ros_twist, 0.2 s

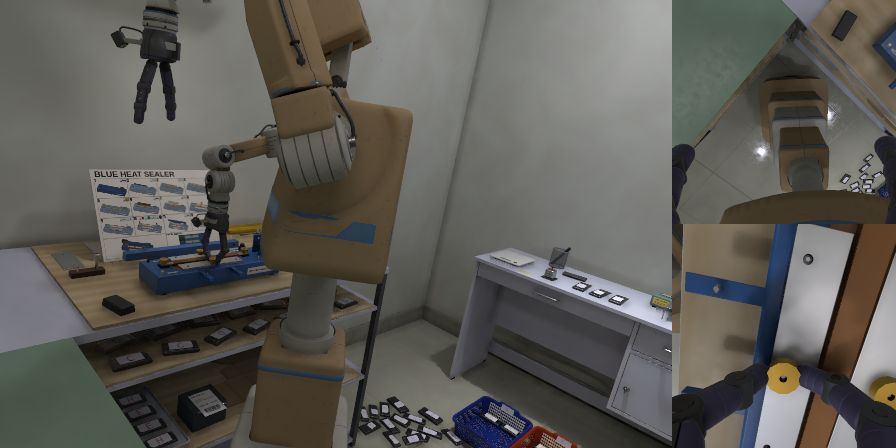R 321 -372 91, 0 0 -100, 81 -58 0, 17, tips 0 -18 145, 0 16 146. L 341 59 524, 0 0 -100, 0 -100 0, 126, tips 0 75 146, 0 -74 147. Base. Camera -15 945 600, -1 -97 -25, -99 -3 15

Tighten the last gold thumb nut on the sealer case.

right_twist: {linear: {x: 0.001, y: 0.003, z: 0.003}, angular: {x: 0.00, y: 0.00, z: 0.14}}
right_gripper: {position: 0.003}
right_thumb: {thumb_x: 0.000, thumb_y: -0.067, thumb_z: 0.030}
right_index: {index_x: 0.000, index_y: 0.095, index_z: 0.052}
left_twist: {linear: {x: 0.000, y: 0.000, z: 0.000}, angular: {x: 0.00, y: 0.00, z: 0.00}}
left_gripper: {position: 0.126}
left_thumb: {thumb_x: 0.000, thumb_y: 0.000, thumb_z: 0.000}
left_index: {index_x: 0.000, index_y: 0.000, index_z: 0.000}
cmd_vel: {linear: {x: 0.000, y: 0.000}, angular: {z: 0.00}}
